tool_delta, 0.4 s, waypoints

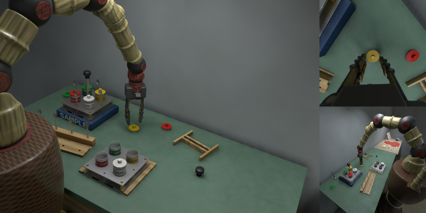R -56 834 1318, 0 100 0, 97 0 24, 45. Base. Camera 896, 4 50 87, 100 -8 0

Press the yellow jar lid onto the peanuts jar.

R498502501500501500500 B500500500
